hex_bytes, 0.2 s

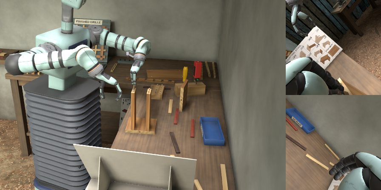R -125 570 1241, 0 100 0, 99 0 -15, 45, tips 13 10 104, 18 68 106, 4 68 105. L -34 629 1540, -2 100 -7, 23 7 97, 0, tips 12 -32 105, 18 -39 104, 4 -43 107. Base. Camera 893, 1 41 91, 100 -2 0

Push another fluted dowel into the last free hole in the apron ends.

80080080080080080072F8008008008008008008008008007FD80B7FB800800800FFF800800800800800800800800800800800800
